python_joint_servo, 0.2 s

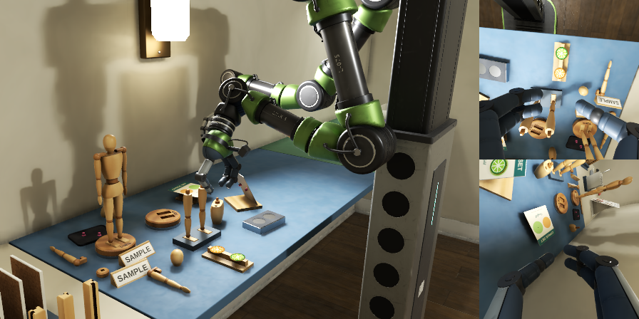R joints 2 25 74 16 -103 -81, 614 -95 190, 4 82 -57, 16 56 82, 14, tips 0 -16 146, 12 15 147, -12 15 147. L joints 1 -29 137 -41 -103 -102, 268 294 185, 0 0 -100, 0 100 0, 43, tips 0 31 129, 12 -30 131, -12 -30 131. Torso joints 746. Base. Camera -389 1140 594, 55 -78 -29, -81 -58 3
right.servo_j([0.035, 0.430, 1.288, 0.279, -1.790, -1.413])
right.gripper.move(0.014)
right.move_thumb(0.000, -0.016, 0.146)
right.move_index(0.012, 0.015, 0.147)
right.move_middle(-0.012, 0.015, 0.147)
left.servo_j([0.014, -0.513, 2.387, -0.719, -1.792, -1.782])
left.gripper.move(0.043)
left.move_thumb(0.000, 0.031, 0.129)
left.move_index(0.012, -0.030, 0.131)
left.move_middle(-0.012, -0.030, 0.131)
torso.move(0.746)
base.move(0.000, 0.000, 0.000)

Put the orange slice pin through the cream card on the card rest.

right.servo_j([0.034, 0.429, 1.282, 0.279, -1.784, -1.414])
right.move_thumb(0.000, -0.017, 0.145)
left.servo_j([0.014, -0.512, 2.380, -0.718, -1.788, -1.779])
left.gripper.move(0.044)
left.move_thumb(0.000, 0.032, 0.130)
torso.move(0.720)
